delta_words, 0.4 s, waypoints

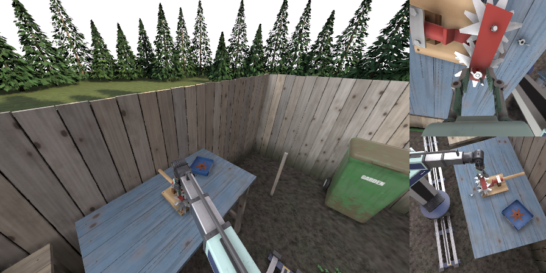R -135 709 557, 0 100 0, 91 0 -41, 36. Base. Camera 840, 0 48 88, 100 0 0

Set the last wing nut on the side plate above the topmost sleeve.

R up 30 cw 1 close 1 B500500500
